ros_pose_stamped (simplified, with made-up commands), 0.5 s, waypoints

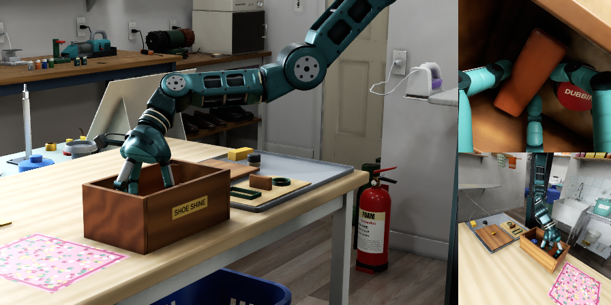R 609 208 59, 10 16 -98, -52 -84 -19, 44, tips 0 -36 153, 24 14 150, -24 14 151. Base. Camera 334 1629 512, 7 -97 -23, -100 -7 1
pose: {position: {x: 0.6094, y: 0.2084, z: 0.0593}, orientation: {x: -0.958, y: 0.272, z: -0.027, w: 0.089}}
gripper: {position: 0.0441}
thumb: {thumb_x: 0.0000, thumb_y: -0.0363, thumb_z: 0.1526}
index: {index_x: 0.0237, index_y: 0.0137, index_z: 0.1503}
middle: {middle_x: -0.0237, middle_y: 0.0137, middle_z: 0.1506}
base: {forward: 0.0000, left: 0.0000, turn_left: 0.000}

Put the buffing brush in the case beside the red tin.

pose: {position: {x: 0.6097, y: 0.2078, z: 0.0402}, orientation: {x: -0.958, y: 0.272, z: -0.029, w: 0.091}}
gripper: {position: 0.0292}
thumb: {thumb_x: 0.0000, thumb_y: -0.0257, thumb_z: 0.1499}
index: {index_x: 0.0196, index_y: 0.0115, index_z: 0.1487}
middle: {middle_x: -0.0196, middle_y: 0.0114, middle_z: 0.1490}
base: {forward: -0.0001, left: 0.0000, turn_left: 0.000}
